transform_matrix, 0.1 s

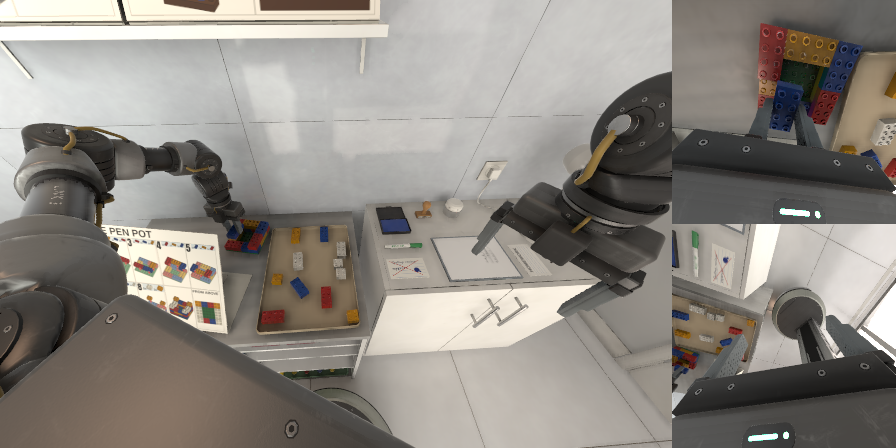R 380 -145 404, 0 0 -100, -51 -86 0, 110. L 475 579 85, 0 -1 -100, 21 -98 1, 30. Base. Camera 123 32 685, 63 27 -73, 39 -92 0
right matrix: 0.863 -0.505 -0.002 0.380 -0.505 -0.863 0.000 -0.145 -0.001 0.001 -1.000 0.404; gripper: 0.110
left matrix: 0.979 0.206 0.001 0.475 0.206 -0.979 -0.005 0.579 0.000 0.006 -1.000 0.085; gripper: 0.030
base: 0.000 0.000 0.000

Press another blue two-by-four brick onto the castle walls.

right matrix: 0.863 -0.505 -0.002 0.381 -0.505 -0.863 0.000 -0.145 -0.002 0.001 -1.000 0.404
left matrix: 0.969 0.246 -0.002 0.462 0.246 -0.969 0.003 0.601 -0.002 -0.003 -1.000 0.083; gripper: 0.019
